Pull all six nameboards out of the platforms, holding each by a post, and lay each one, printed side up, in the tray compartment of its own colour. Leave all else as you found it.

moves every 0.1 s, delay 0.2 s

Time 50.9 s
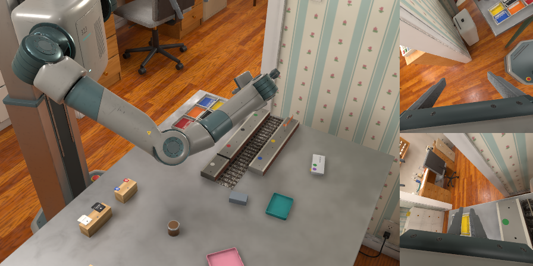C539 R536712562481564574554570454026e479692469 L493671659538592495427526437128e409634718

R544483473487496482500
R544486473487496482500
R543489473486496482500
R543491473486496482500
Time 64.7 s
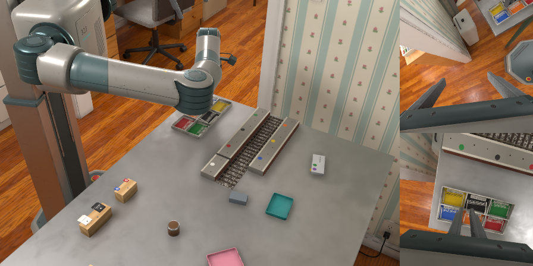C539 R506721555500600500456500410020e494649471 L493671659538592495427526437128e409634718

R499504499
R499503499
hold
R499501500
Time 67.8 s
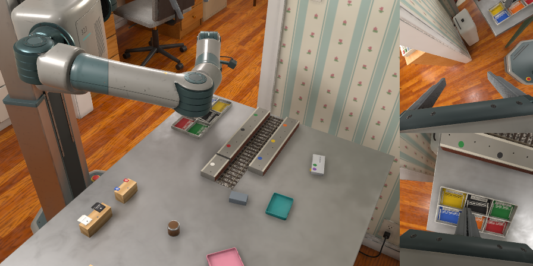C539 R506724555500600500455500411001e494651471 L493671659538592495427526437128e409634718

R505499496500506500500
R504499497500505500500
R503500497500504499500
R501500498500503499500
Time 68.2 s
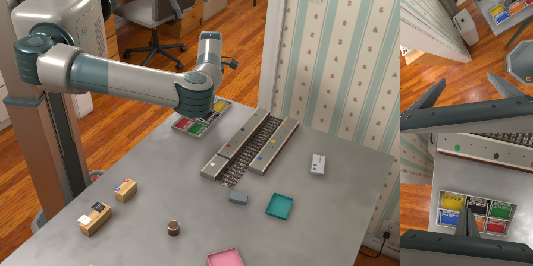C539 R508723555500600500449500414001e494651471 L493671659538592495427526437128e409634718

hold
hold
hold
R499499500500500500510
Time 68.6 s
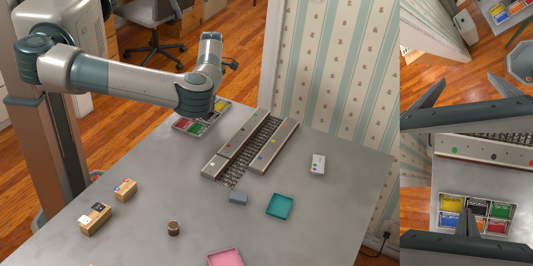C539 R509724554500600500447500415002e494651471 L493671659538592495427526437128e409634718

R499499500500500500508
hold
R499499499
R499498499
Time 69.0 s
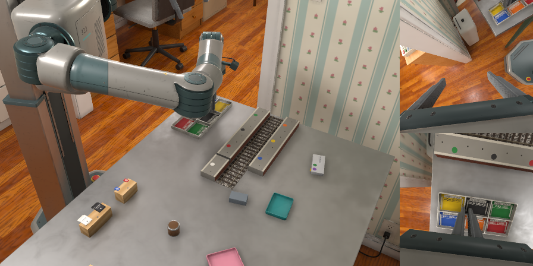C539 R509724554500600500447500415009e494651471 L493671659538592495427526437128e409634718

R499495499
R499490499
R499483499501500499500
R497474498502500498540
R495462497503500494540
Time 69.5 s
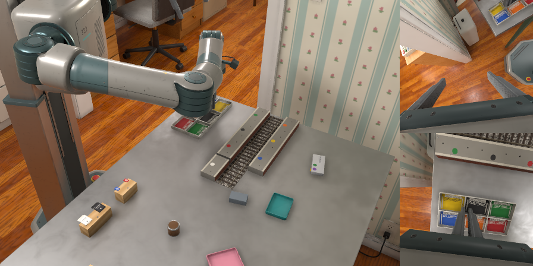C539 R509722554500600500447500415009e494650471 L493671659538592495427526437128e409634718

R491454496505500490540
R489452495507500486540
R487456493508500484540
R486461493508500483540
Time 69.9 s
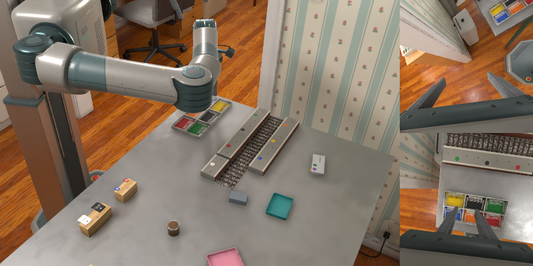C539 R507707553510599505448510415079e493642465 L493671659538592495427526437128e409634718

R486466493508500484538
R488473494507500486500
R490480495506500489500
R493486496504500492500
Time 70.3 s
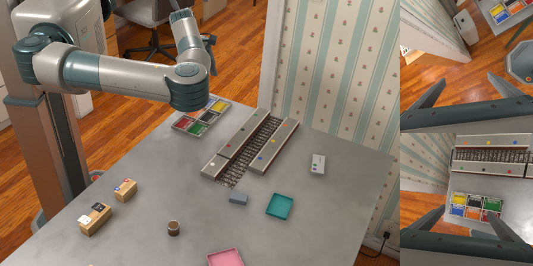C539 R503695551529594515451528417128e491636457 L493671659538592495427526437128e409634718

R496491498
R498495498501500498500
R498498499
hold
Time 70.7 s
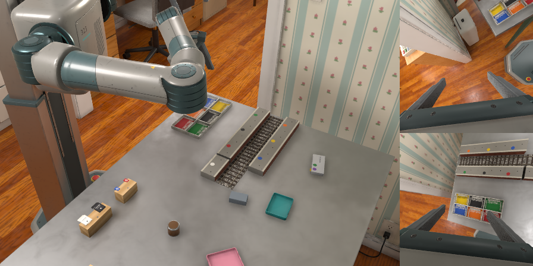C539 R501692550536591519453535419128e490635454 L493671659538592495427526437128e409634718

hold
hold
hold
hold
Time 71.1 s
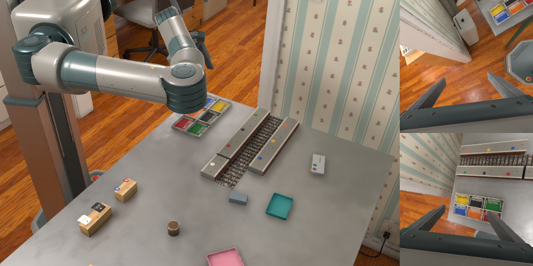C539 R501692550536591519454535419128e490635454 L493671659538592495427526437128e409634718

hold
hold
hold
hold
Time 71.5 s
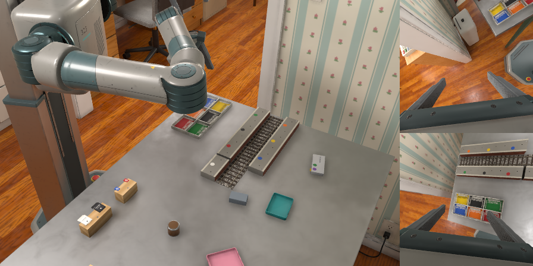C539 R501692550536591519454535419128e490635454 L493671659538592495427526437128e409634718

done
